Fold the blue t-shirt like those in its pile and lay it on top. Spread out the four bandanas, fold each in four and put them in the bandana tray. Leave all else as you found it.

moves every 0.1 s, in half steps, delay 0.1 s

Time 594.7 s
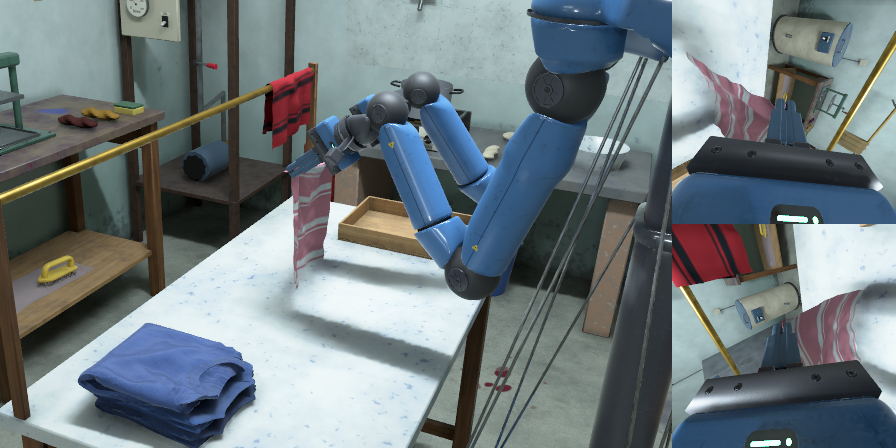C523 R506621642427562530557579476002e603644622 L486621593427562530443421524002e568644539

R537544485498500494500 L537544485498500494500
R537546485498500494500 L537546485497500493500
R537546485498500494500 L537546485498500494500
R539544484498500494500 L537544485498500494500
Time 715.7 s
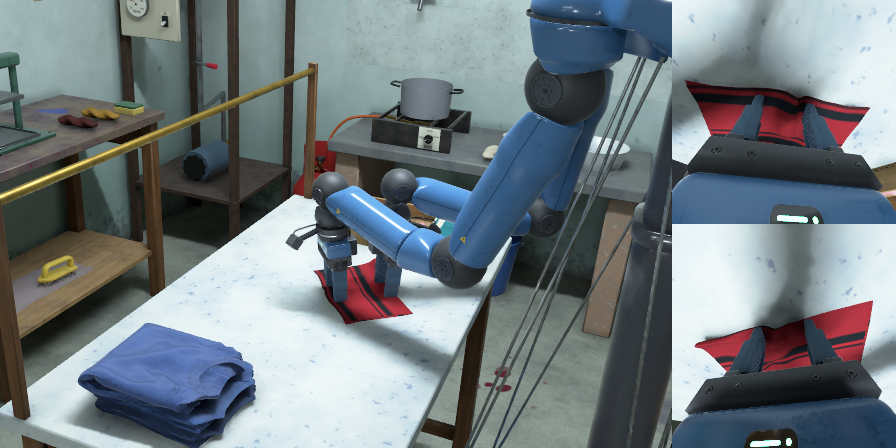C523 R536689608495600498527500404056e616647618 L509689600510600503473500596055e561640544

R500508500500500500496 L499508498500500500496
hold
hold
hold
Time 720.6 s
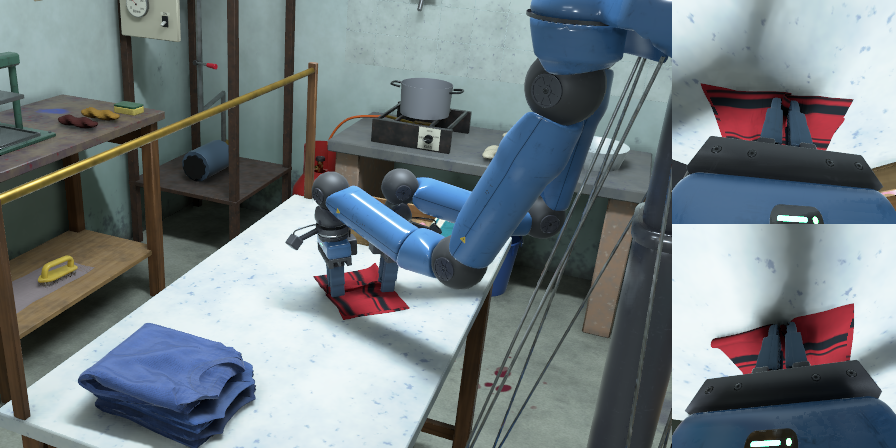C523 R536689608495600498527500404011e616647618 L509689600509600503473500596011e561640544

hold
R500508500500500500495 L499508498499500498494
L499508498499500498494
L499508498499500498504
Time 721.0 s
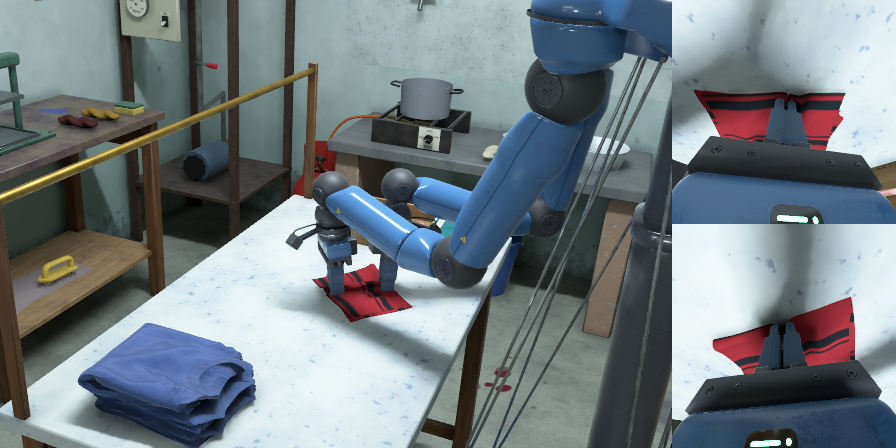C523 R536689608494600498527500404008e616647618 L509689600510599503473500596003e561640544

hold
L501508497500500500500
hold
hold
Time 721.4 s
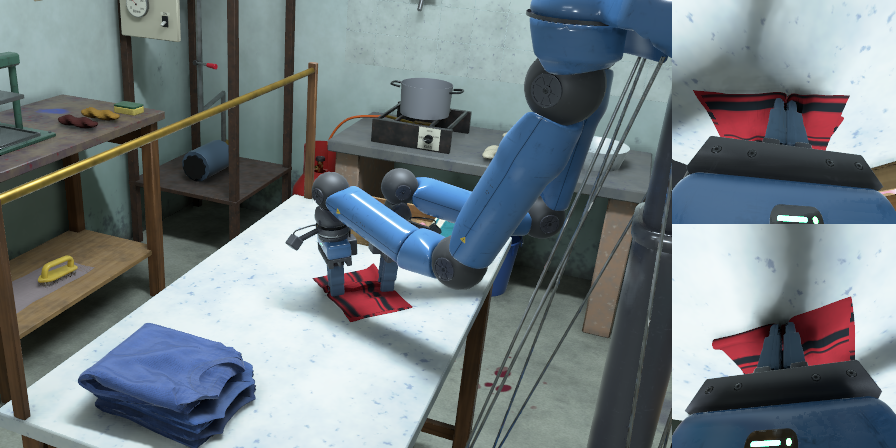C523 R536689608494600498527500404008e616647618 L510689600510599503473500596004e561640544

R498500501500500500500 L498500501
hold
hold
hold
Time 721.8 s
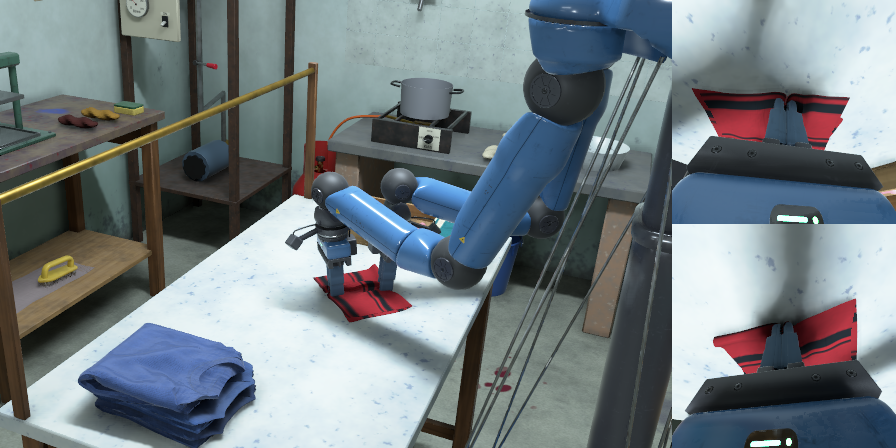C523 R535689608494600498527500404003e616647618 L509689600510599503473500596005e561641544

hold
R502500499500500500495 L501504497500500500495
L500508496500500500508
hold
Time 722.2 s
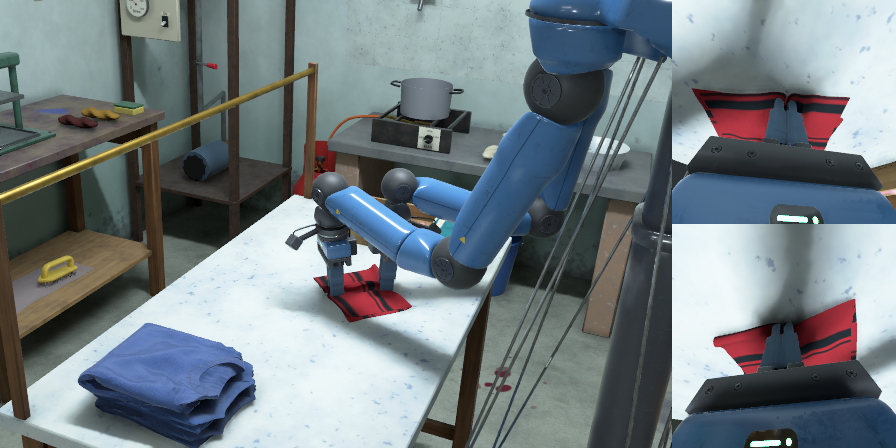C523 R535689608494600498527500404003e616647618 L509689600510599503473500596004e561641544

hold
hold
L501508497500500500506
L500508500
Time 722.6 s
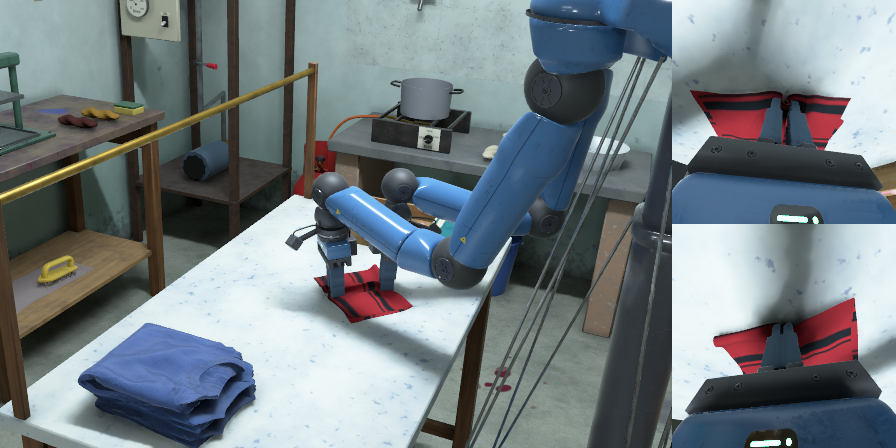C523 R536689608494600498527500404003e617647618 L509689600510599503473500596018e561641544

L500508500500500500505
L500508500
L500508500499500498505
L499508503
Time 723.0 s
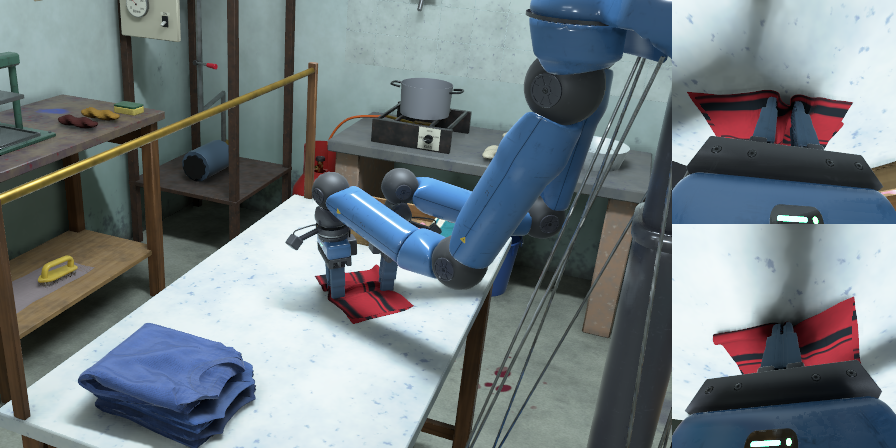C523 R536689608494600498527500404003e616647618 L509689600509600503473500596028e561641544

L499508503500500500505
hold
L501508502500500500505
L500508504
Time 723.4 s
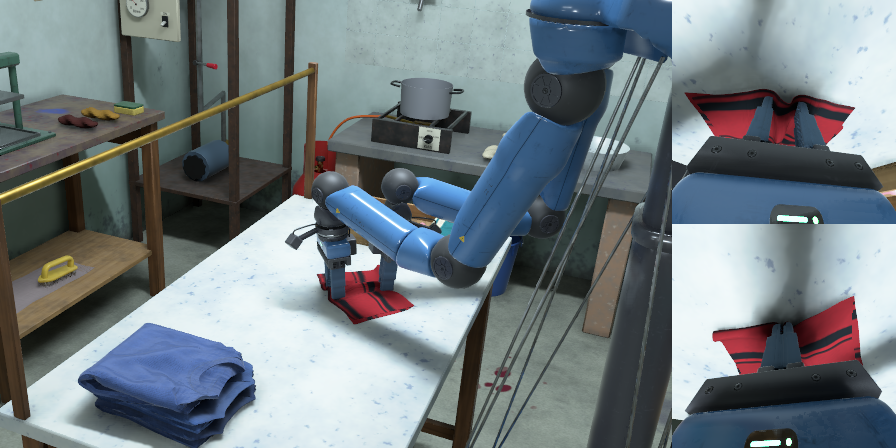C523 R536689608494600498527500404003e616647618 L509689601509600503473500596037e561640545

L499508503502500499505
L499508503
L499508503499500498506
hold
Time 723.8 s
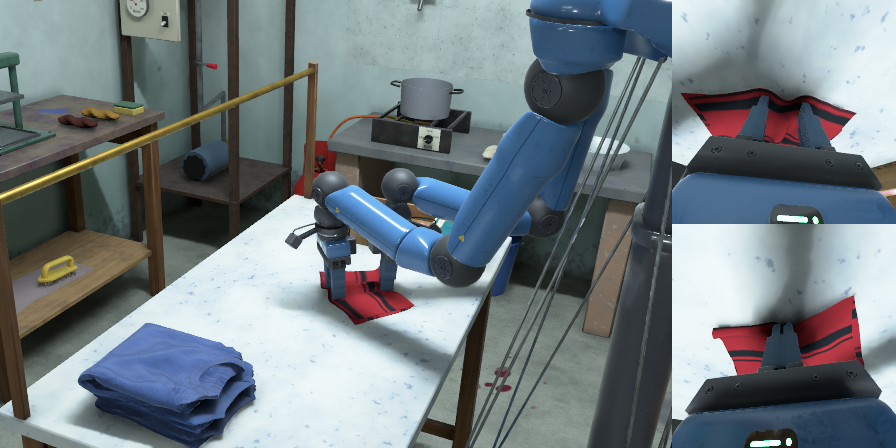C523 R536689608494600498527500404003e616647618 L509689602510600502473500596048e560640545

L499508503502500499505
L499508503
L499508503500500500505
hold
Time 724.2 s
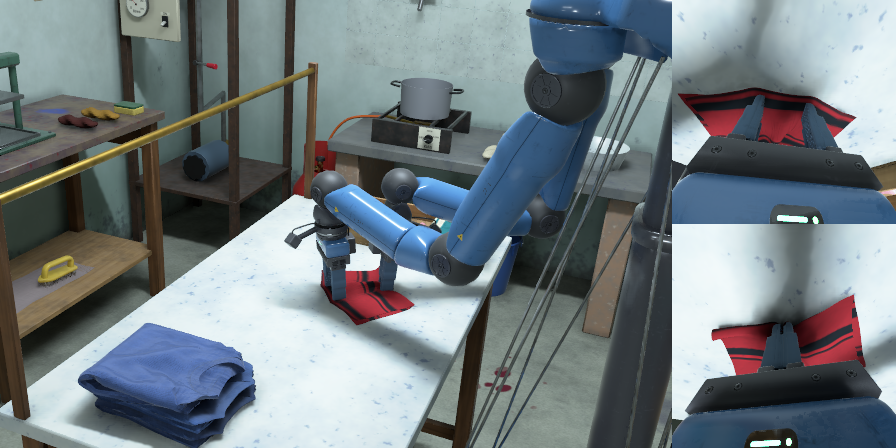C523 R536689608494600498527500404003e616647618 L509689602510599503473500596058e560640546

L499508503
L499508503
L500508504
hold
hold
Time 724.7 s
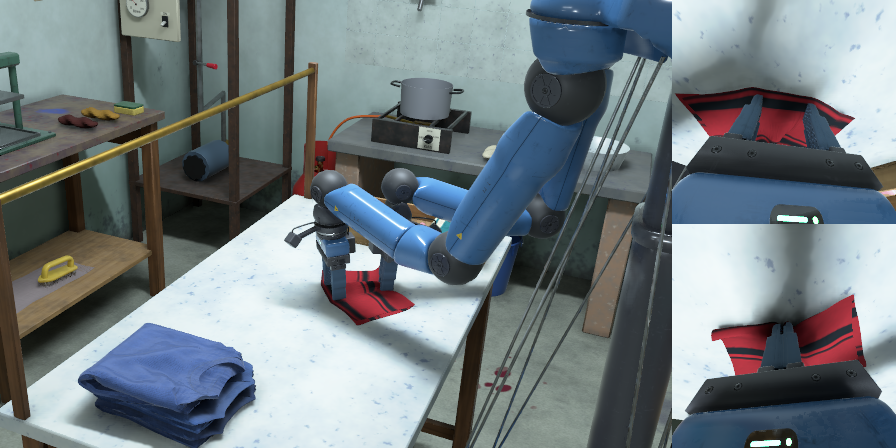C523 R536689608494600498527500404003e616647618 L509689603510600502473500596058e560639546

hold
hold
hold
R499502503
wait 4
L500502500
L500496500
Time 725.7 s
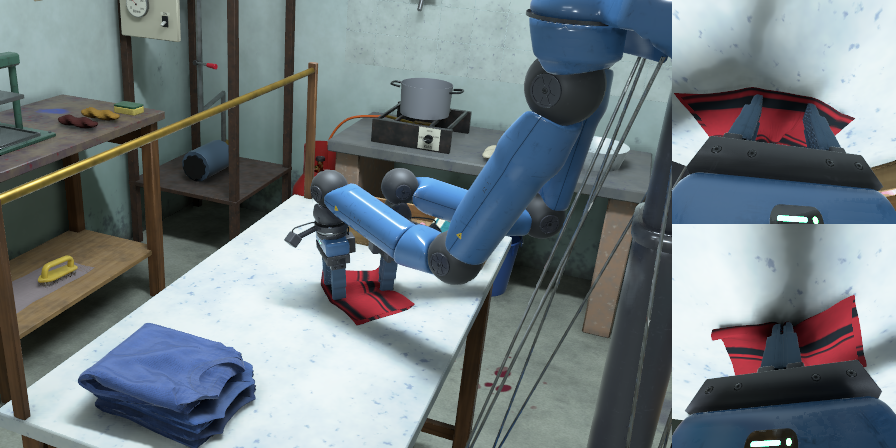C523 R535689608494600498527500404003e616647618 L509689603509600502473500596058e560639546

L499492498
L501488493502500499497
L504490488
L506496482500500500500
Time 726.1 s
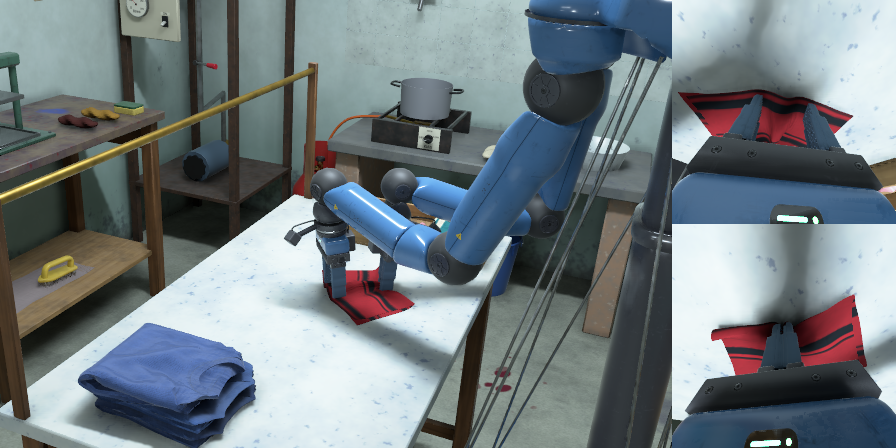C523 R535689608494600498527500404003e616647619 L509687602510599503473500596058e560640545

L505502485
L503506490
L500510496
L499512498
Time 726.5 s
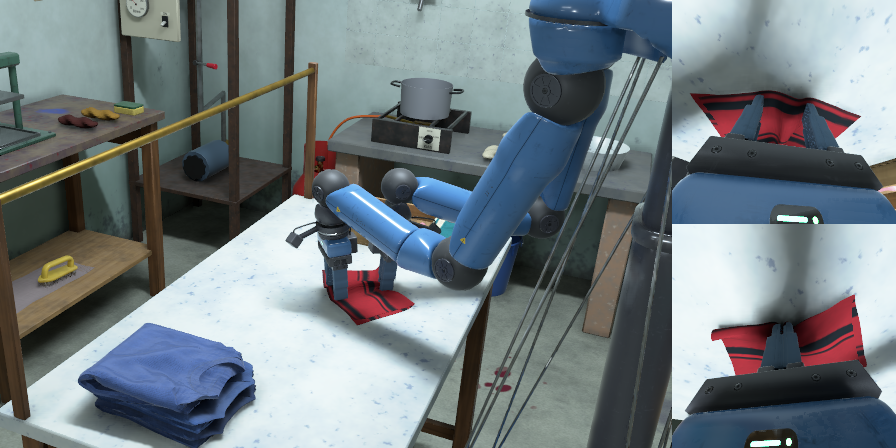C523 R535689608494600498527500404003e616647618 L510688599510599503473500596055e561641544

R500502500 L500512500
L502508499
L502508499
hold
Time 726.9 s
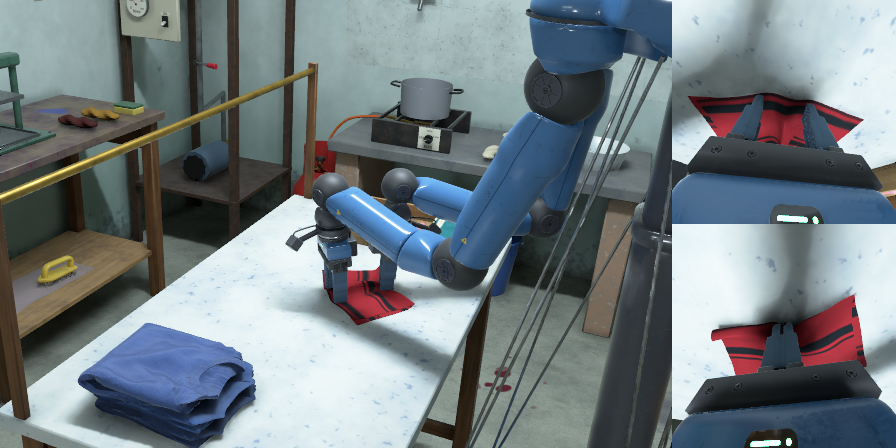C523 R535689608494600498527500404003e616647618 L510689599510599503473500596055e562641543

hold
L500508500500500500496
hold
hold
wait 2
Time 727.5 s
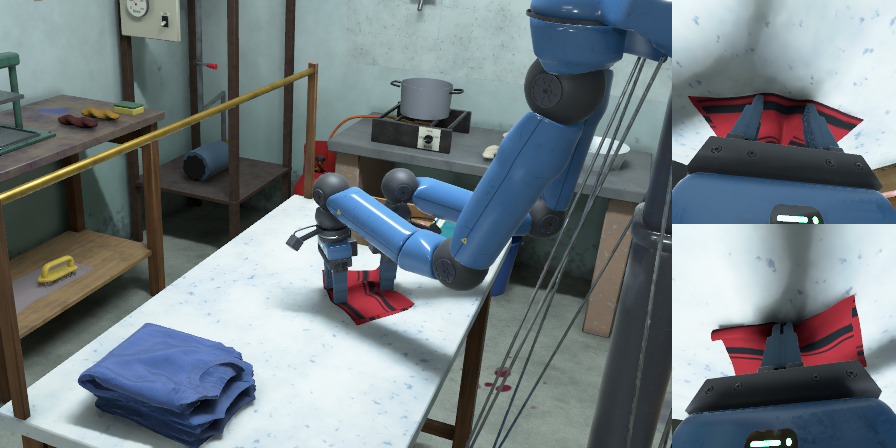C523 R535689608494600498527500404003e617647618 L509689599509600503473500596052e562641543

hold
L502508499501500497496
hold
hold
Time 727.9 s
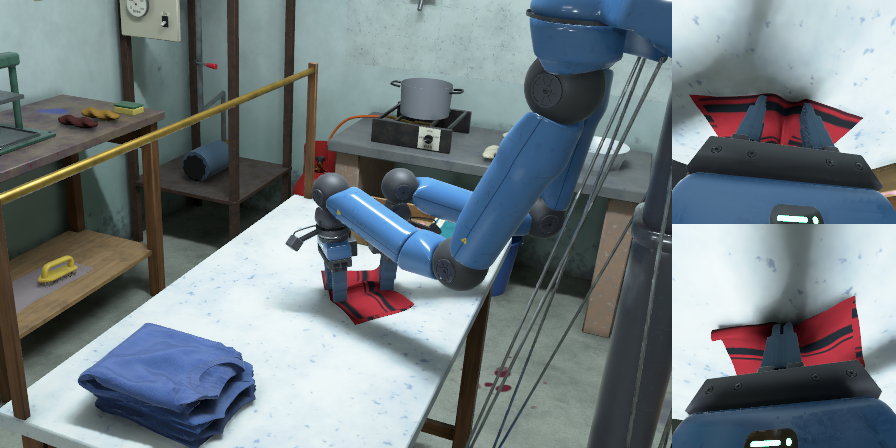C523 R535689608494600498527500404003e616647618 L509689599510599503473500596048e562641543

L502508499500500500500
L502508499500500500495
hold
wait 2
L500508500502500499496
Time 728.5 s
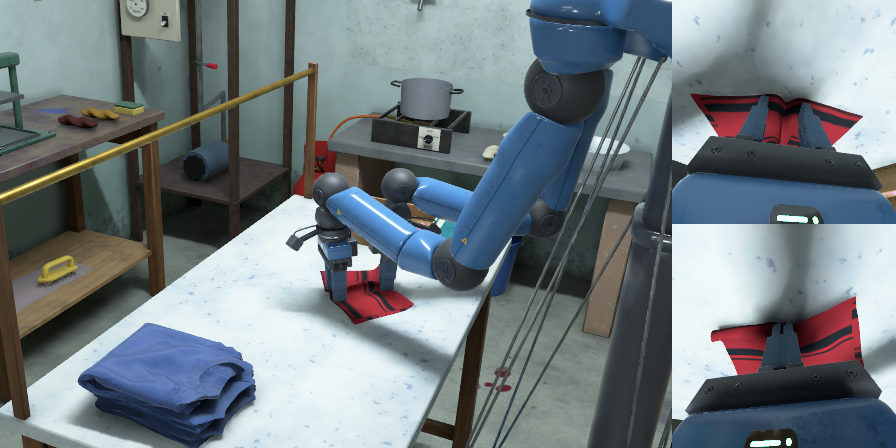C523 R535689608494600498527500404003e616647618 L510689599509600503473500596043e562641543

hold
hold
hold
L500508500499500498496
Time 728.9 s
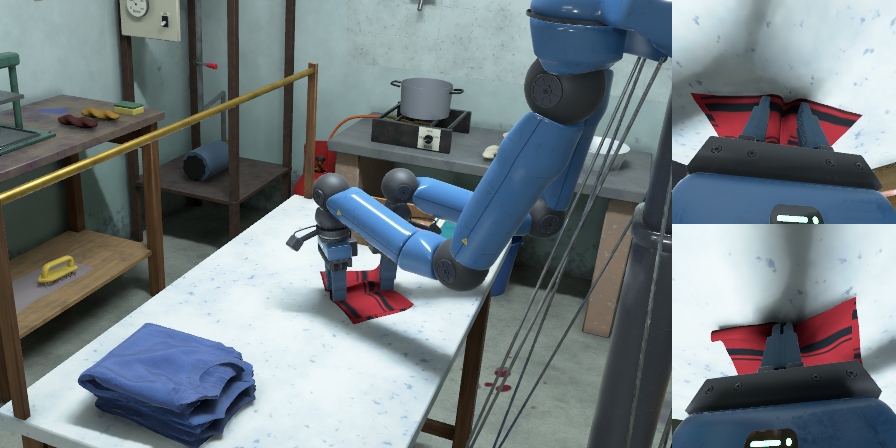C523 R535689608494600498527500404003e617647618 L510689599509600503473499596039e562641543

hold
hold
hold
L500508500500500500496
hold
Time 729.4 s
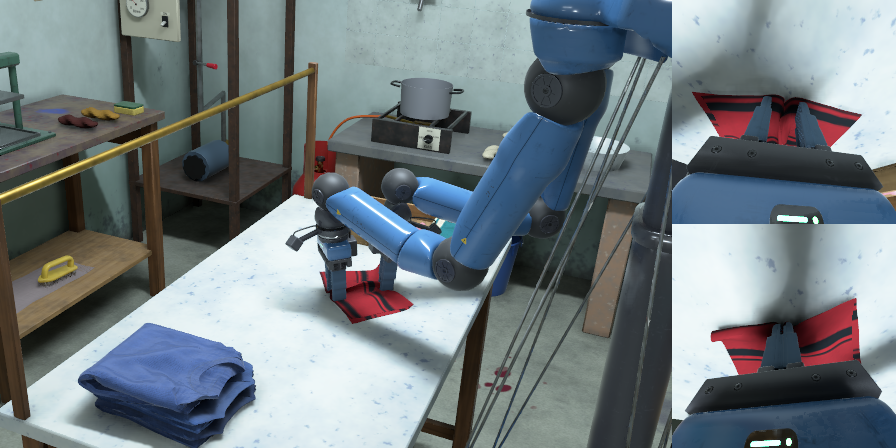C523 R535689608494600498527500404003e616647618 L509689599510599503473500596036e561641543

hold
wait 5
L502508499502500499495
hold
hold
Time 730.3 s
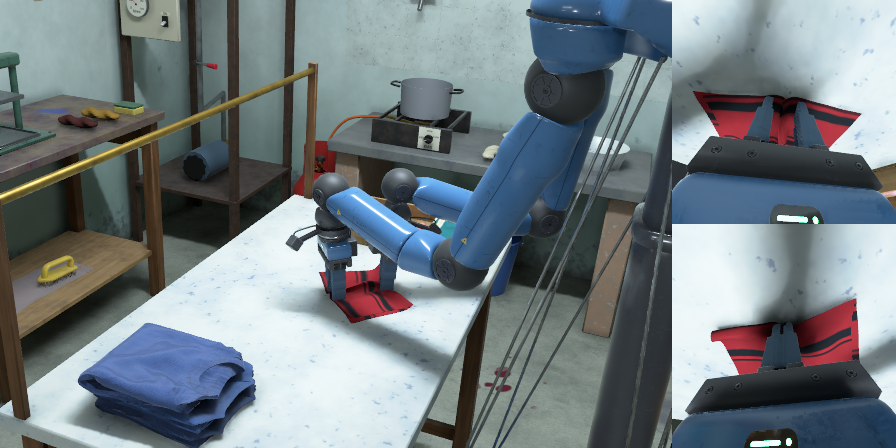C523 R535689608494600498527500404003e616647618 L509689599509600503473500596032e562641543

hold
hold
hold
L501508502499500498495
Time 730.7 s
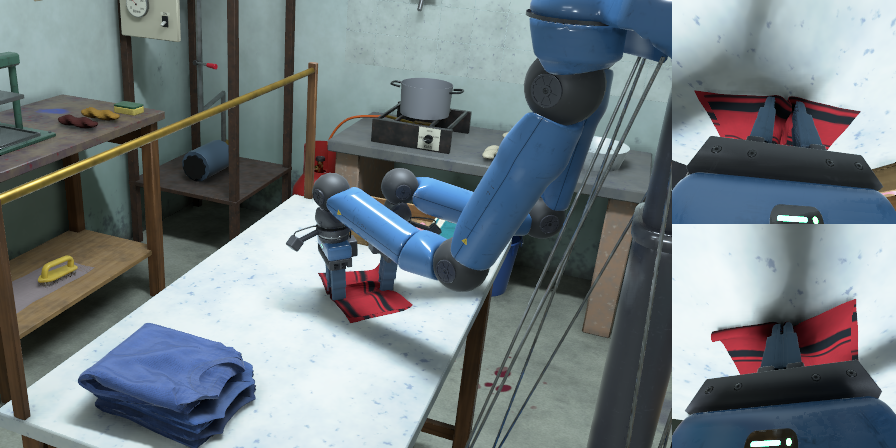C523 R535689608494600498527500404003e616647618 L510689599509600503473499596027e562641543

hold
hold
hold
L500508500502502499495
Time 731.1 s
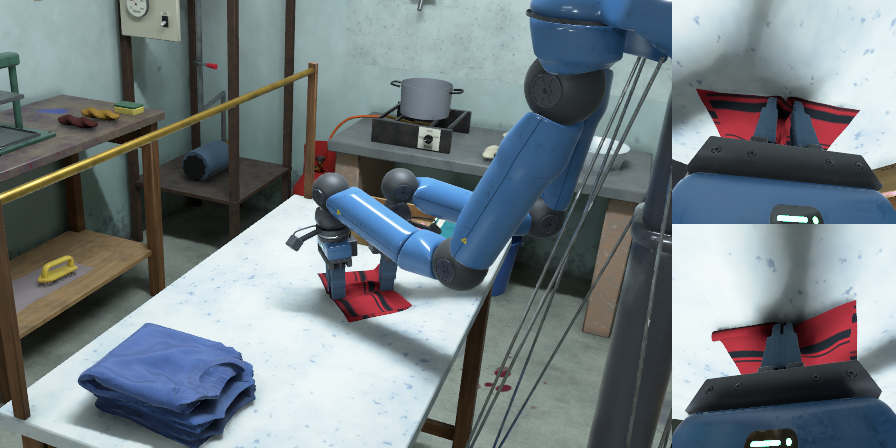C523 R535689608494600498527500404003e616647618 L510689599509600503473500596022e561641543

hold
hold
hold
L502508499499500498495
hold
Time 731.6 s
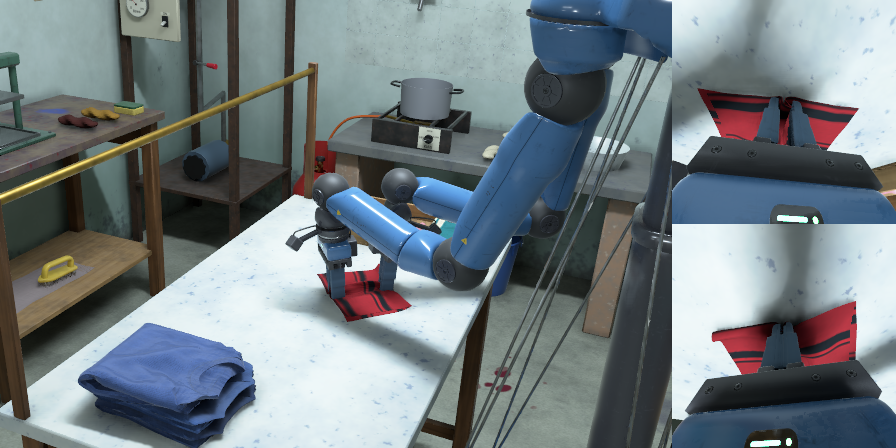C523 R535689608494600498527500404003e617647618 L509689599509599503473499596017e562641543

L500508500500500500500
hold
L502508499500500500496
L502508499499500498504
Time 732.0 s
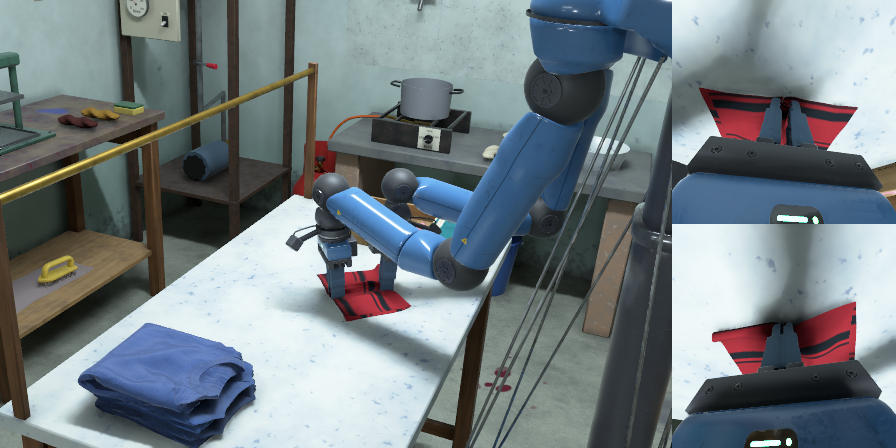C523 R535689608494600498527500404003e616647618 L509689599509600503473500596014e562641543

hold
hold
L500508500500500500490
hold
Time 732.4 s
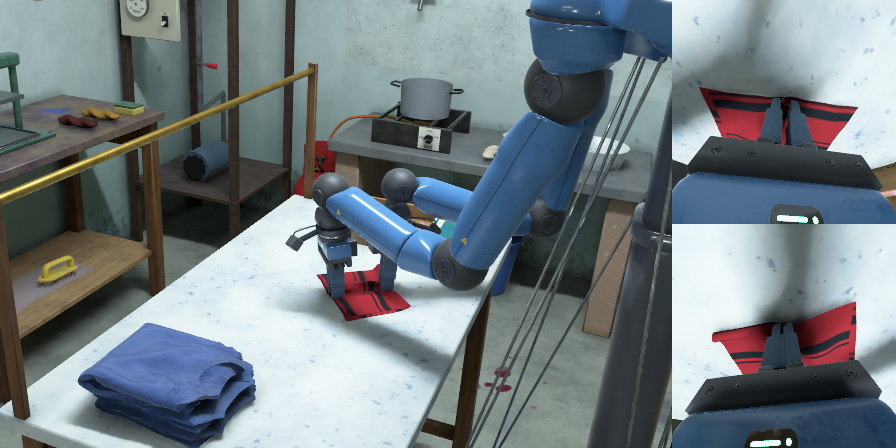C523 R535689608494600498527500404003e616647618 L510689599510600503473500596012e562641543

L502508499500500500495
L502508499499500498495
L502508499499500498495
hold
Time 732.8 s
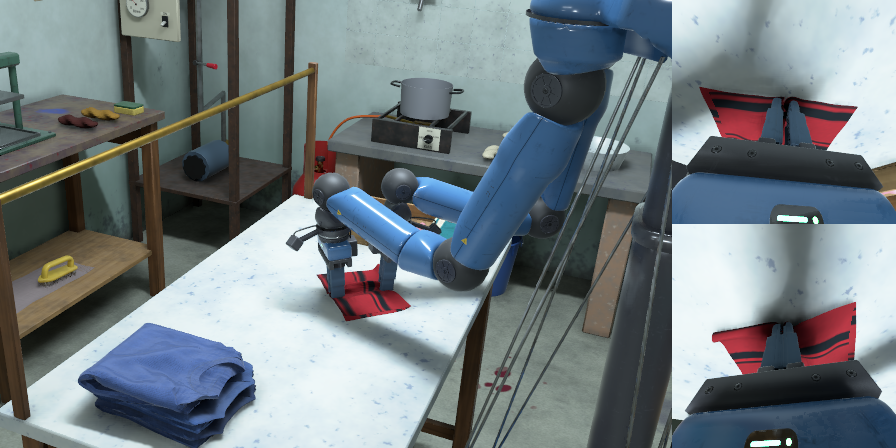C523 R535689608494600498527500404003e616647618 L510689599509600503473500596011e562641543

hold
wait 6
R500496500500498500500 L500502500
R500490500500496500500 L499494498500496500500
R497482499500496500500 L497482499500494500500
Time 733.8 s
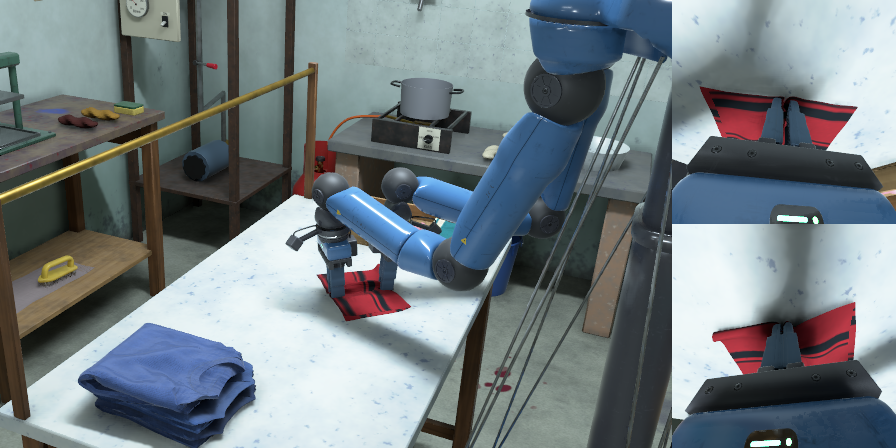C523 R536688608494600498528500404003e617647619 L509689599510599503473500596010e562641543

R497474499500496500500 L497470497500494500500
R499466498501496502500 L494462496500496500500
R498462496502496504500 L494460496501498502500
R493460494502498506500 L491458495504498505500
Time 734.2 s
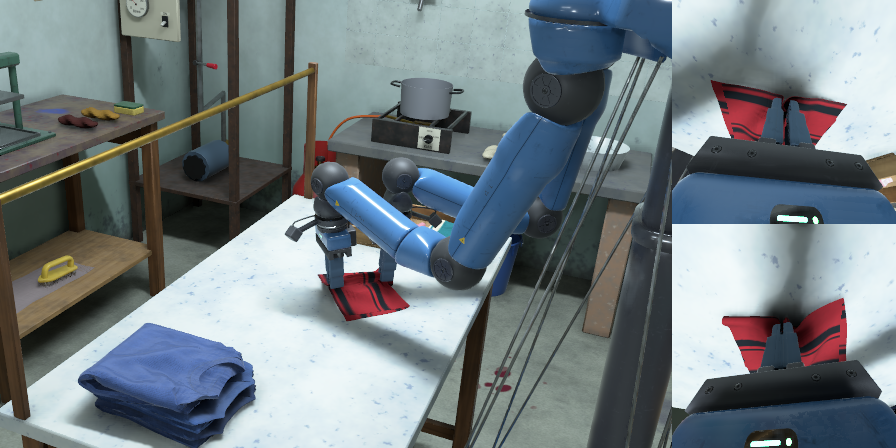C523 R535682608493600498531500405003e615647618 L508682599509600504469499595010e561641544

R490460491503502507500 L488458492508500510500
R487458488504502509500 L487458488510500513500
R484460487505502511500 L484460487511500515500
R483464485505502511500 L482464488508502514500
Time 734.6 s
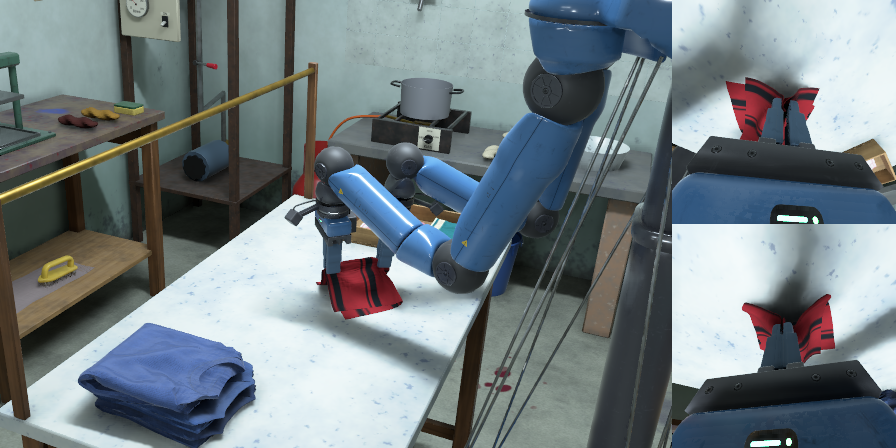C523 R532673606487599501530505405003e613646617 L506673597501599510469491595010e562641542

R482470483501504508500 L482470488505502513500
R478474483500504506500 L479476487502504510500
R477476481500504504500 L475478486499504509500
R476480478499506503500 L472478485499506509500
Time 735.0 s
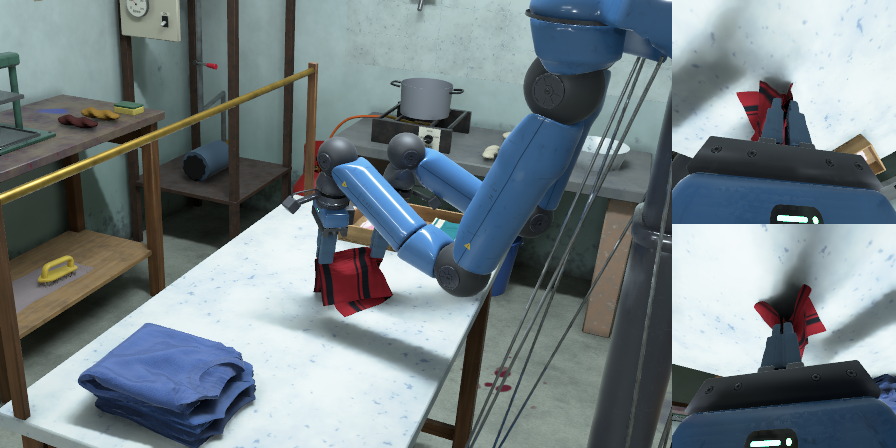C523 R528666602481598503527508404003e609646616 L501666594492599514472485595010e562642540

R473480476497508503500 L472482484499508509500
R470482474497510503500 L468484481499510507500
R469486472496510502500 L466484481500510506500
R472488473496510502500 L469488482500510506500
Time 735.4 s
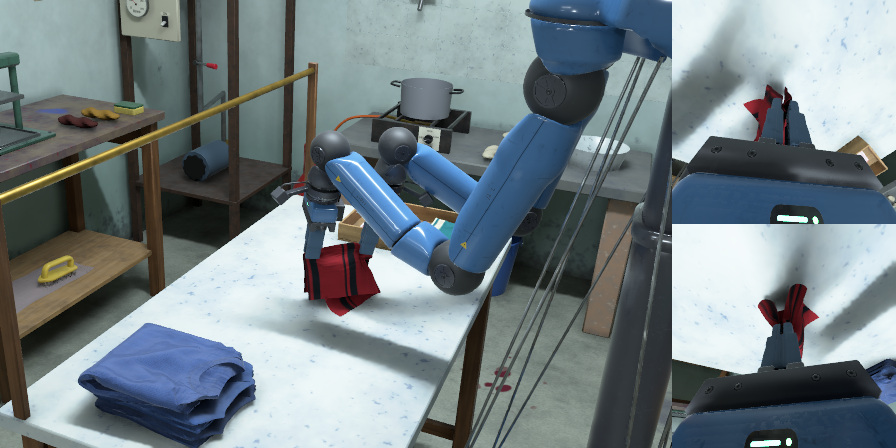C523 R522662596479598502521507402003e603644613 L494662590487598514479484596010e560641540

R475492476494508502500 L472492485498510505500
R479496481496506502500 L478496488499508503500
R486496486498504501500 L485498491498506501500
R493498494498504501500 L492498497
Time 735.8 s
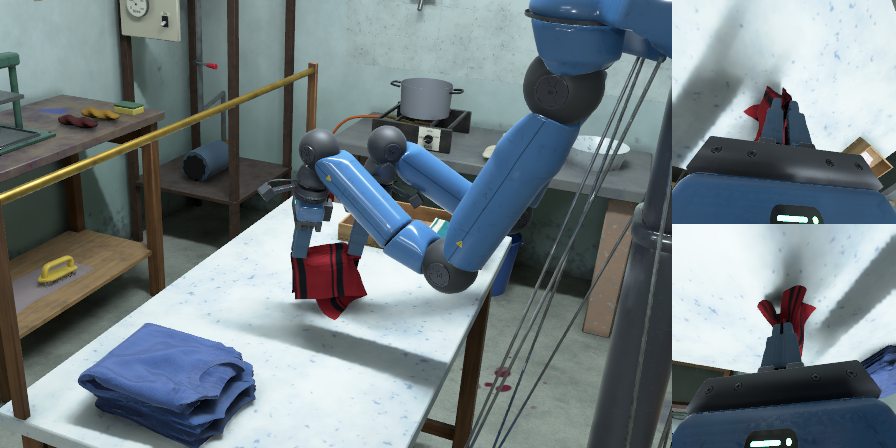C523 R516661591478598501515504401003e597642611 L489661587486598514486484598010e557640540

hold
hold
L502500499
hold
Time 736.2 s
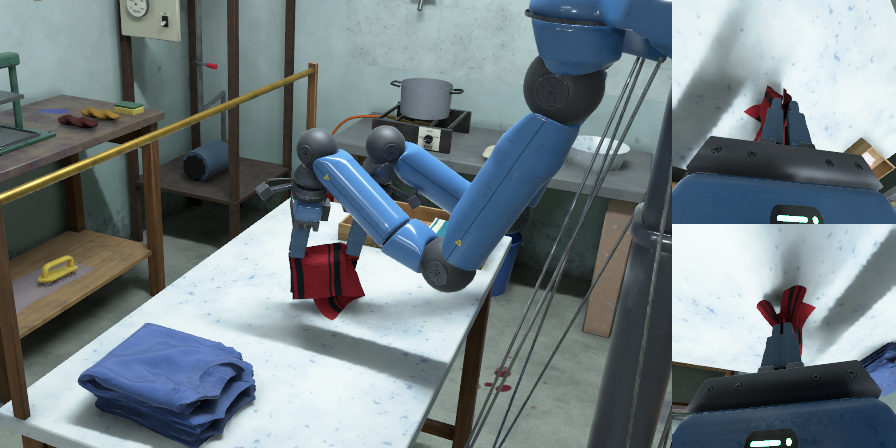C523 R516661591478598500514503401003e596641611 L488661587486598514487484598010e556640540

hold
R501498497
hold
hold
